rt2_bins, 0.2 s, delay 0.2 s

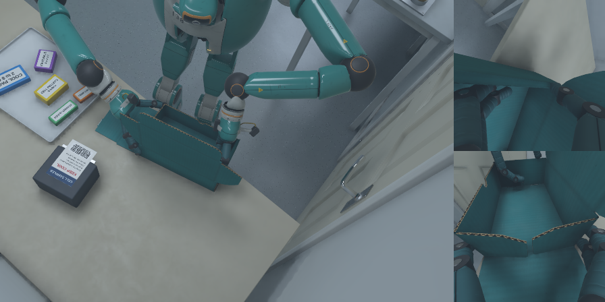R 476 23 883, 14 86 -50, 99 -15 1, 126, tips 0 -85 139, 12 84 140, -12 79 142. L 509 244 912, 59 15 -79, 76 21 61, 60, tips 0 40 145, 12 -38 146, -12 -34 147. Base. Camera 992 248 1963, -45 0 -89, -34 93 17

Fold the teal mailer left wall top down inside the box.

0 128 128 128 128 128 128 1 128 124 126 128 131 126 128 134 126 128 128 128 128 128 128 163 128 127 128 128 129 128 128 129 128 128 128 128
